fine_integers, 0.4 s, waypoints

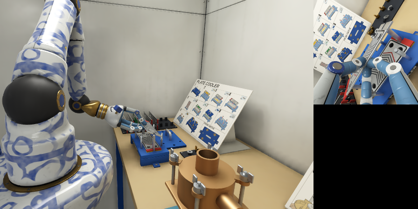R 402 122 971, 82 -43 -37, -36 9 -93, 0, tips 0 -8 146, 5 5 146, -5 5 145. Base. Camera 53 -462 1232, 56 79 -25, 82 -57 2
40201,12192,97090,-12314,18542,-13312,0,0,-775,14646,483,527,14587,-540,530,14545,0,0,0

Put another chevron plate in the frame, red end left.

40019,12163,91842,-12325,18515,-13238,2479,0,1604,13126,-2015,-1117,12295,1985,-1185,12339,-4,-24,0
